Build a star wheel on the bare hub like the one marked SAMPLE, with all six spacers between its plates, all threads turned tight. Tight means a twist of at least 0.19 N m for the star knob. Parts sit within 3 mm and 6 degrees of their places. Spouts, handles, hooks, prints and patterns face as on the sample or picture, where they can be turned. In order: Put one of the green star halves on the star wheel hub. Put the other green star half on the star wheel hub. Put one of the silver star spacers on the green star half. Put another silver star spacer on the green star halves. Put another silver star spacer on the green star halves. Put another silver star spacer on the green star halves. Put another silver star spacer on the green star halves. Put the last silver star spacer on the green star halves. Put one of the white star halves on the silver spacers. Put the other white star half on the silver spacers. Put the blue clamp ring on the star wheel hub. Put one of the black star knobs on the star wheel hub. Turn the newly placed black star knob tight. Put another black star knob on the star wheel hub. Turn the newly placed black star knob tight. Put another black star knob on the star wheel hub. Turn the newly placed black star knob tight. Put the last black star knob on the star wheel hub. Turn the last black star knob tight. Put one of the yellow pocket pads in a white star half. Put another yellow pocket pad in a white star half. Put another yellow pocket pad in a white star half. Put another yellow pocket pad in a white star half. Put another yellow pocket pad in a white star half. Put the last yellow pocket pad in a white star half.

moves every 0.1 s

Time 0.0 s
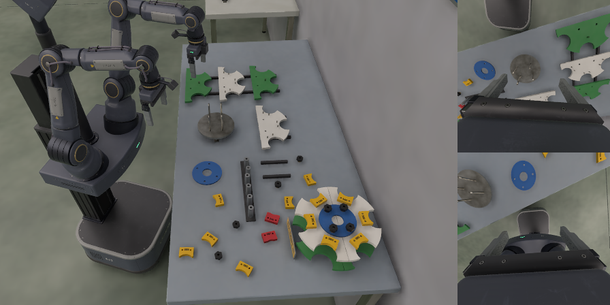C547 R432718502500600500471500404110e355667512 L465724580500600500529500596110e391667605

R499499499 L499499499
R499497499 L499497499
R498491500e500491500 L498490499e500491500
R498483500e499482500 L498482500e500482500
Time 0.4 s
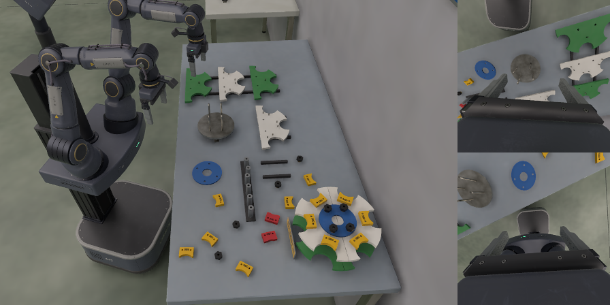C547 R432715502500600500471500404110e355666512 L465721580500600500529500596110e391666605

R498476499e500478500 L498476500e500478500
R499474499e501479499 L499475499e501480500
R499476499e501479499 L499475499e501479500
R499478499e500479500 L499478500e500479500
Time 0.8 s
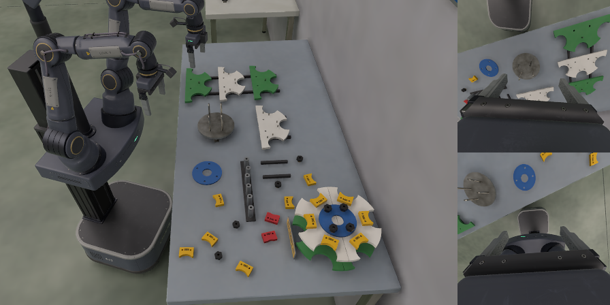C547 R432705502500600500471500404110e355656512 L465711580500600500529500596110e391657605

R498478500e500479501 L498478499e500479500
R498481500e500480501 L498480499e500479500
R498487499e499480501 L499486499e500480500
R499494499 L499494499
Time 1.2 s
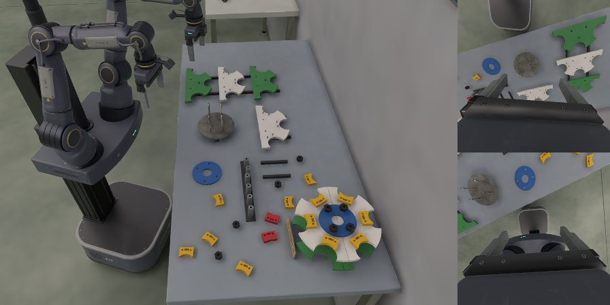C547 R432698502500600500471500404110e355647512 L465704580500600500529500596110e391647606

hold
hold
hold
L498498500
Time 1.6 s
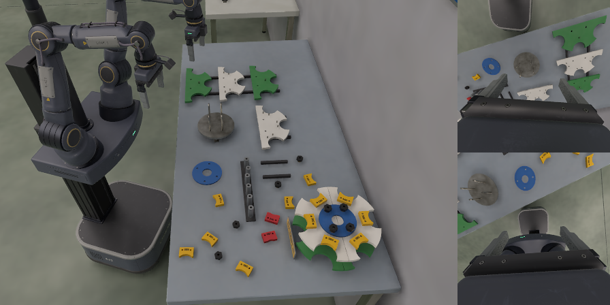C547 R432698502500600500471500404110e355647512 L465704580500600500529500596110e391647606

B501501501
B507506506
B517514514
B528523523
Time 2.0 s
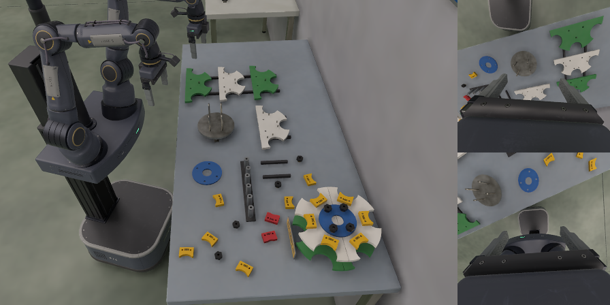C547 R438698506500600500474500404110e359647514 L468703586500600500527500596110e393647608

B537530530
B542535534
B545538537
L499499500 B544537536
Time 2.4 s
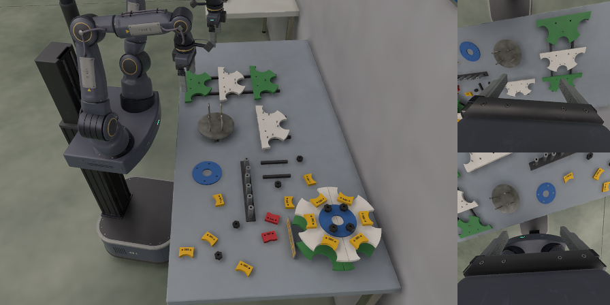C547 R464698527500600500484500401110e383647525 L486704609500600500516500599110e407647622

B540534533
B533528528
B524520521
B513510511
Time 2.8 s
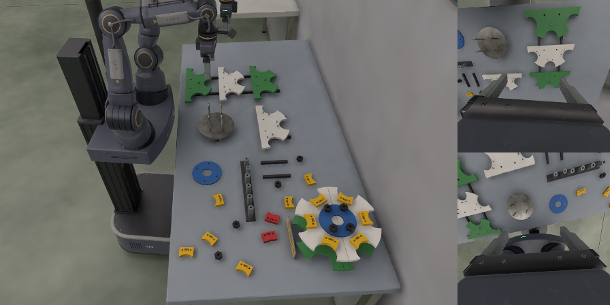C547 R480698543499600500491500400110e401647536 L496704627499600499509501600110e417647635

hold
hold
hold
hold
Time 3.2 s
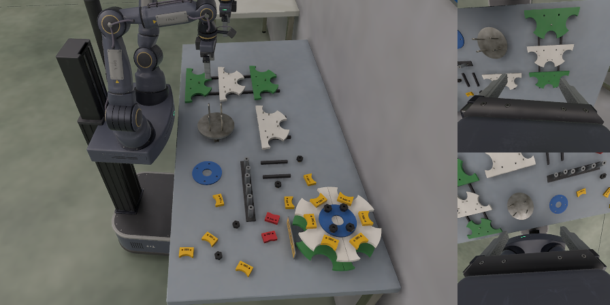C547 R480698543500600500492500400110e402647537 L495704627500600500509500600110e418647636

hold
hold
hold
R498491497 L500492499500500500476
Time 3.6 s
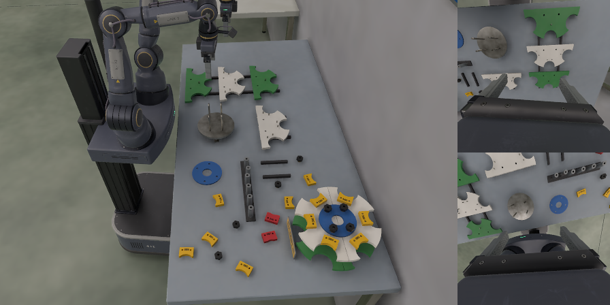C547 R480697543500600500492500400110e402647537 L496704627500600500508500600110e418647636

R498484491 L505489500500501500500
R496491472500498500500 L517507503500504500500
R494503452500497500500 L529528506500506500500
R493513441500496500500 L535541507500506499500
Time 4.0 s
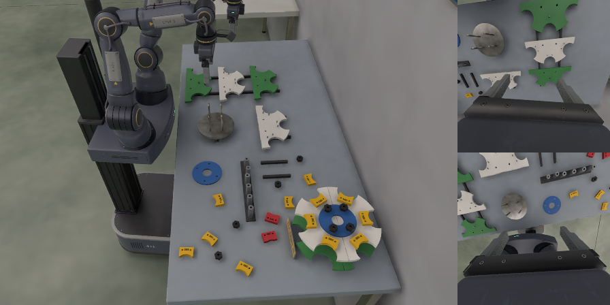C547 R478696529500600500495500400110e401645531 L505710629499600499515501599091e426648635

R492518439500496500500 L535546508501507499500
R491521440500496500500 L534547508501507499500
R491524440500496500500 L533548508500507499500
R492526441499497500500 L533550508500507499500
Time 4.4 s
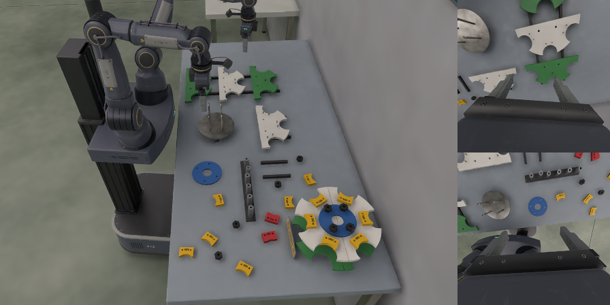C547 R475706502500600501501501400110e398642516 L521732633499600500525500597086e443654634

R493527443499497500500 L533550508500506499500
R493529443499496499500 L533550508500506499500
R492531444500496499500 L532549508500506499500
R492533445500497500500 L532550508500506499500
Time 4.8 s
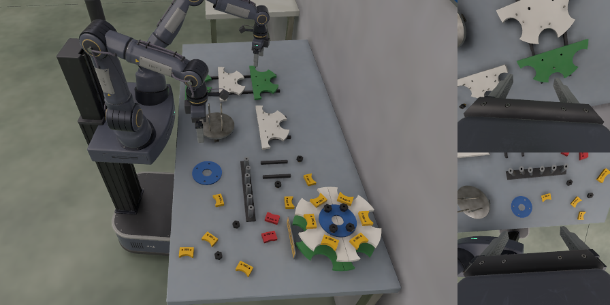C547 R472720478500600501507501400110e399642501 L535754636499600500534501594086e460666635

R493533448499497500500 L531551507501506499500
R493532453499497500500 L531552507501506499500
R494529462 L530551507500506499500
R496523478500499500500 L525545507500505499500
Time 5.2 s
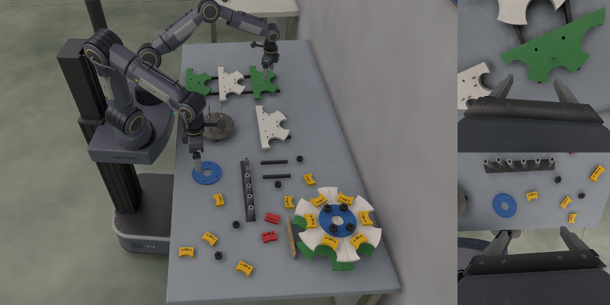C547 R470733459500600501510501401110e405643491 L549777639499600500542500591086e475685635

R498517490e519500509 L520539506500504499500
R498508497e511500509 L512527503
L504518501500501499500
L500507500
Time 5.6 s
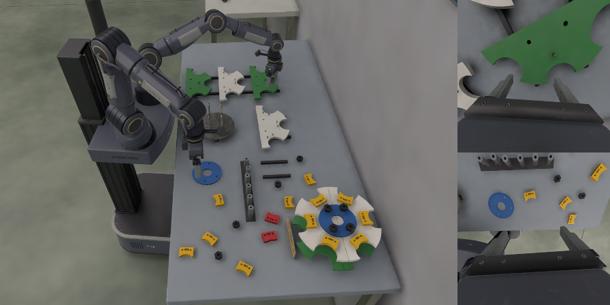C547 R470737458500600501511501401110e409643494 L553788640500600500545500589086e481698635

R499499500
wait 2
L499499500
hold
R498499500
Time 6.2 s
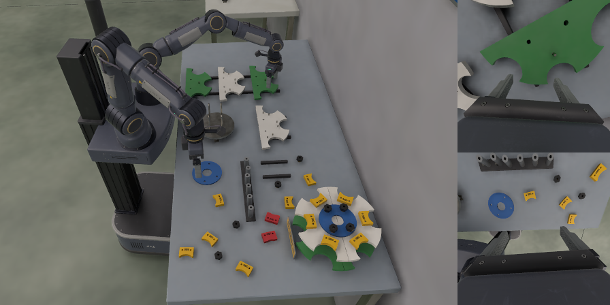C547 R470737458500600501510501401110e410643494 L554788640500600500545500589086e482698635

R497499500 L498499500
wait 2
R499499500
hold
L500502500
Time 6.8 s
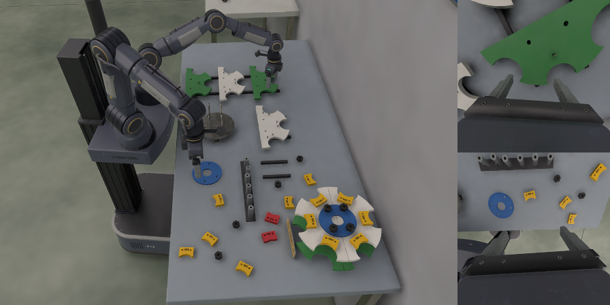C547 R470737458500600501510501401110e409643494 L553788640500600500545500589086e481698635

L501508501
L501516501500501500500
L501522501
L500521500
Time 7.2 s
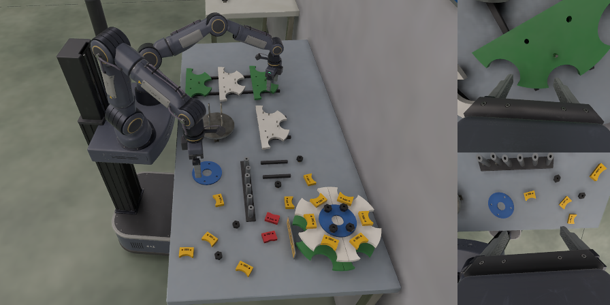C547 R470737458500600501510501401110e409643494 L554794641500600500546500589086e483703635

L499516500
L499509500
hold
hold
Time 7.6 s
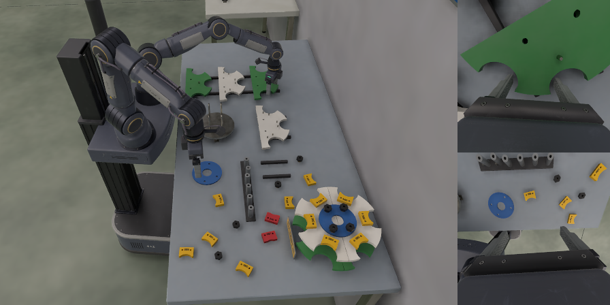C547 R469737458500600501510501401110e409643494 L554799641500600500546500589086e484706635

L499499500500500500469
hold
hold
hold
hold
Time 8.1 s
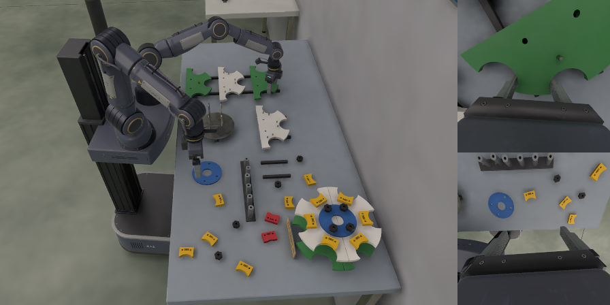C547 R470737458500600501510501401110e409643494 L554799641500600500546500589066e484706635

hold
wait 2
L499489500
L498479498
L493468488
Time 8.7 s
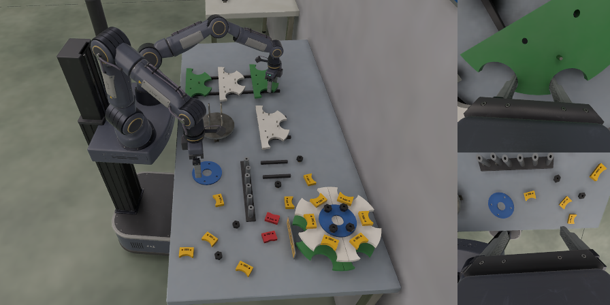C547 R470737458500600501510501401110e409643494 L554795641500600500546500589066e483703635

L486463475
L481464464
L478470459
L476474455
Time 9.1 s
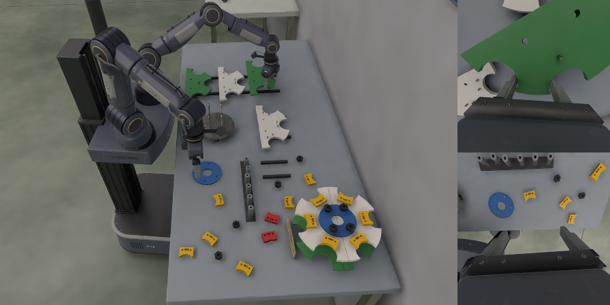C547 R469737458500600501510501401110e409643494 L547781626500600500546500589066e477685630

L476477455
L475479453
L475480453
L475482453
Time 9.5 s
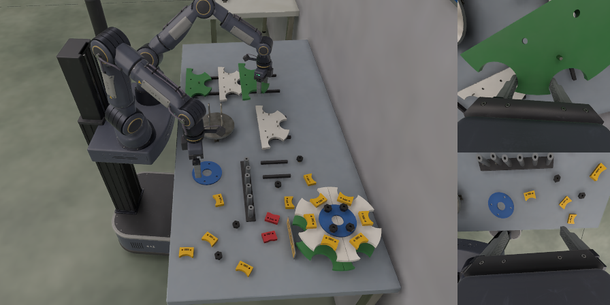C547 R469737458500600501510501401110e409643494 L536772606500600500546500589066e471673622

L475483453
L475484452
L475485452
L475487451
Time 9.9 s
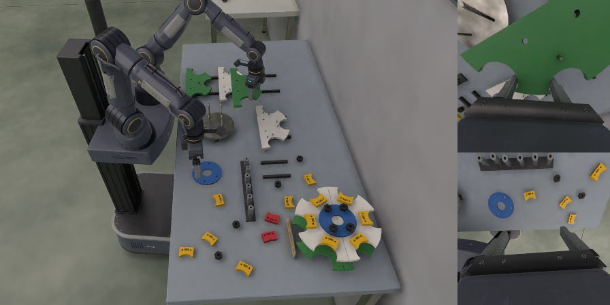C547 R469737458500600501510501401110e409643494 L525766585500600500546500589066e465665614

L475490452
L474491451
L474493451e496496479
L475496454
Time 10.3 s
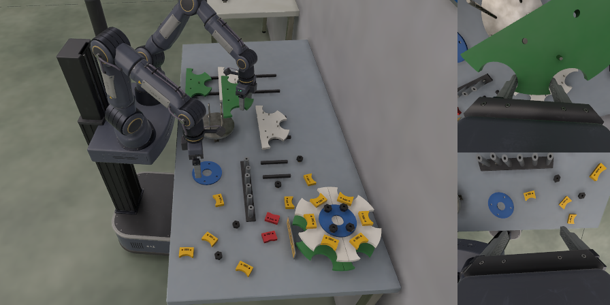C547 R469737458500600501510501401110e409643494 L514762563500600500546500589066e462662604

L478500460
L485505474
L493509488
L498506498
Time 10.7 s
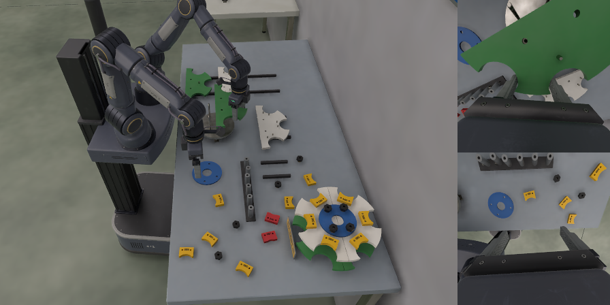C547 R469737457500600501510501401110e409643494 L508764551500600500546500589066e461662597

L499501501
hold
L499499501
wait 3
L499499502
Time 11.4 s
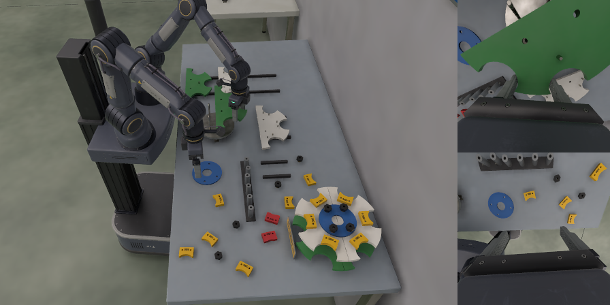C547 R469737458500600501510501401110e409643494 L508765551500600500546500589066e462663597

hold
hold
hold
L499500501
L499502501
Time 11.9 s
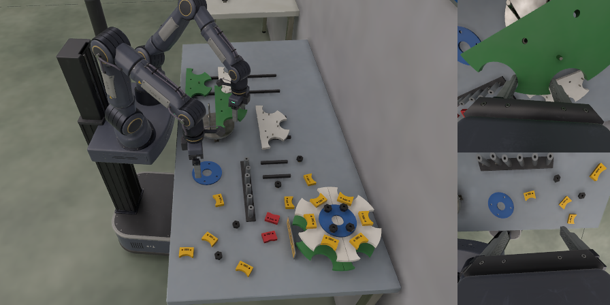C547 R469737458500600501510501401110e409643494 L508766551500600500546500589066e462663597

L499504501501500501500
L499505501
L499505501
L498504501
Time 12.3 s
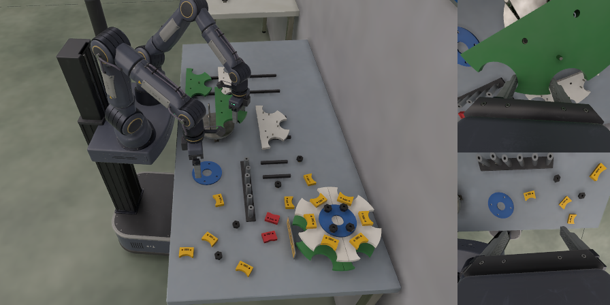C547 R469737458500600501510501401110e409643494 L508768551499600500546500589066e463664596

L498504501
L499504501
L501504501
L500503501
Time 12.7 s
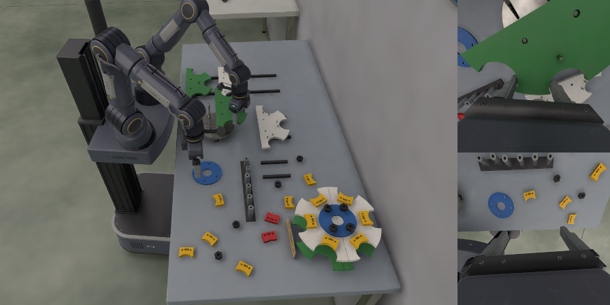C547 R469737458500600501510501401110e409643494 L508770551499600500546500589066e464665596

L498501502
L498500502
L498500499
L499500499
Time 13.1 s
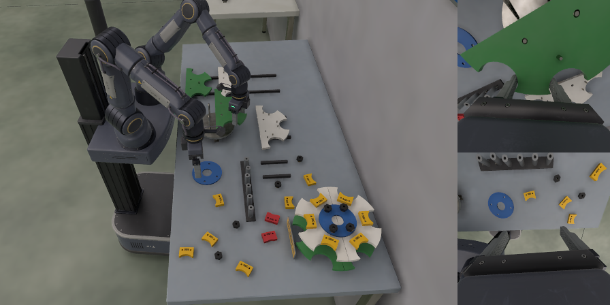C547 R469737458500600501510501401110e409643494 L508771551499600500546500589066e464665596

L501500500
L501500502
L499501502
hold
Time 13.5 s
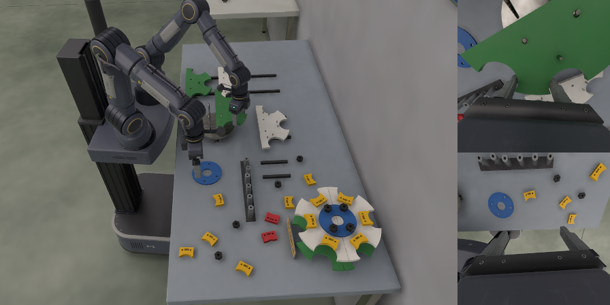C547 R469737458500600501510501401110e409643494 L508772551499600500546500589066e464666595

L499500501
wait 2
L499500501
L499506501
L499515501
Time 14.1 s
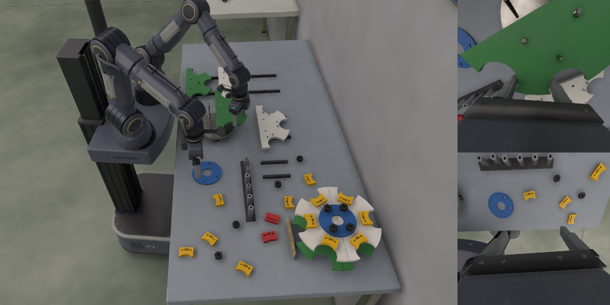C547 R469737458500600501510501401110e409643494 L508773551499600500546500589066e465666595

L499523501
L499528501
L499528501
L499525501
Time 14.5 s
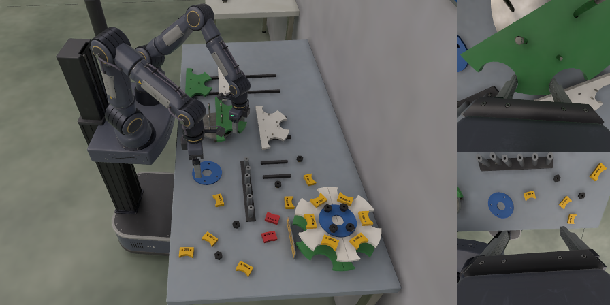C547 R469737458500600501510501401110e409643494 L508785551499600500546500589066e469672592

L499518501
L499513501
L499507501
L499505501
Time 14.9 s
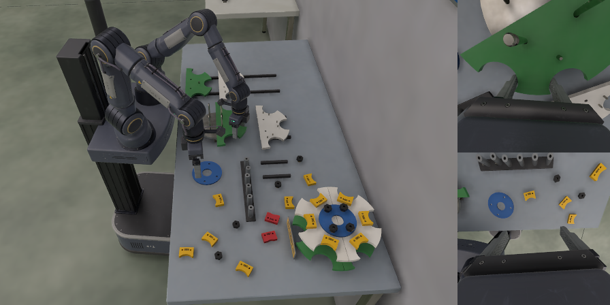C547 R469737458500600501510501401110e409643494 L508792551499600500546500589066e472675590

hold
hold
L499500501500500499515
hold
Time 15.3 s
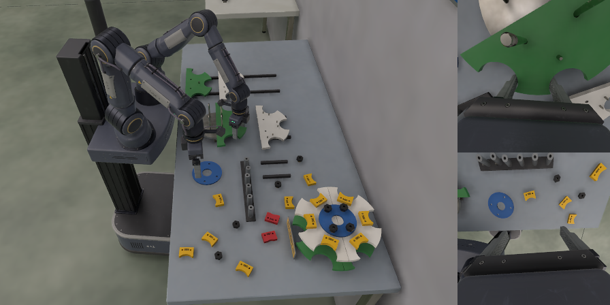C547 R469737458500600501510501401110e409643494 L508792551500600500546500589066e472675589

hold
hold
hold
hold
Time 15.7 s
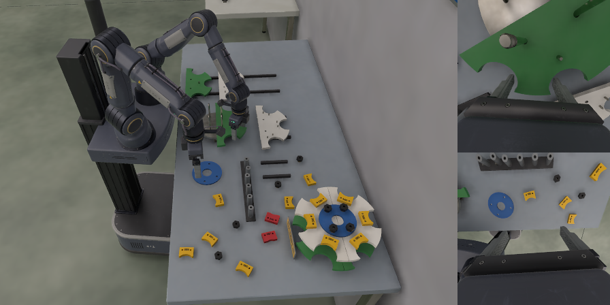C547 R469737458500600501510501401110e409643494 L508793551500600500546500589081e472676589

hold
hold
L499490500
L499478502500500500505
L496465509500498500500
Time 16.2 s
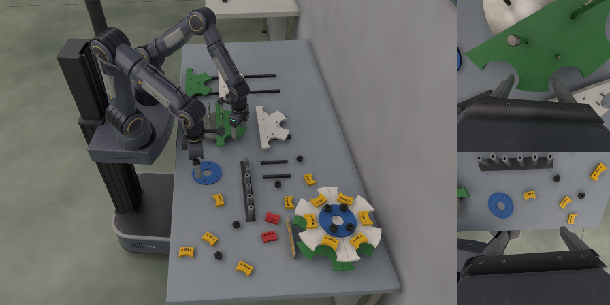C547 R470737457500600501510501401110e409643494 L508788551500600501546500589081e470673591

L492457518500495500500
L486458533500491500500
L481463546500488500500
L478470554500486500500
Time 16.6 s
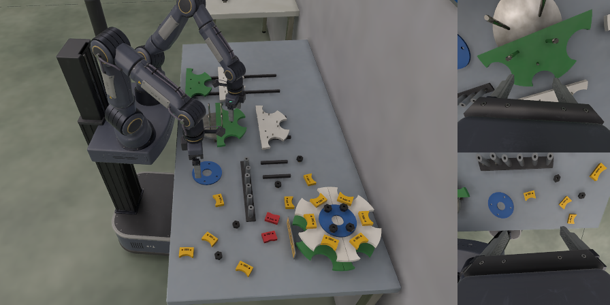C547 R469737458500600501510501401110e409643494 L503771564500600500535500594081e459660603

L477476557500485501500
L476484559500485501500
R499499501 L476493560500485500500
L476502560500485500500
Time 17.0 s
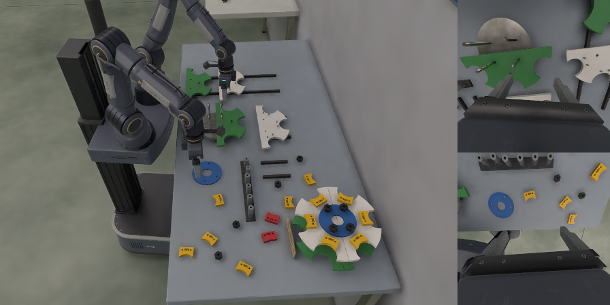C547 R469737458500600501510501401110e409643494 L493763590500600500512500599086e444651619

L476509558501485501500
L475514559501484501500
L476516558500485500500
L477516557500485500500
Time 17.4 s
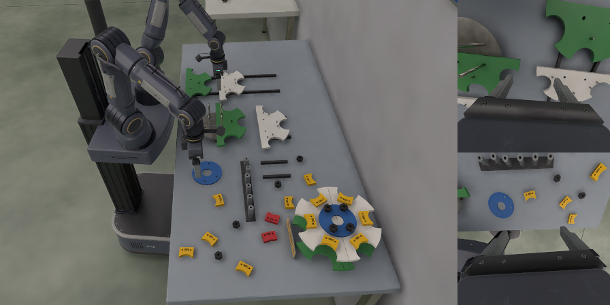C547 R469737458500600501510501401110e409643494 L483769616500600499489500599086e436649629

L477516557501485500500
L476516557501485500500
L475517558501485500500
L476517559501485500500
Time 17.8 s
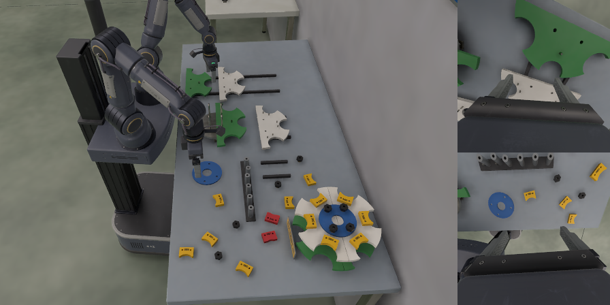C547 R469737458500600501510501401110e409643494 L472777641499600500466500594086e433651636

L478517556500486500500
L480517551500487500500
L482516542501489500500
L488515526501493500500
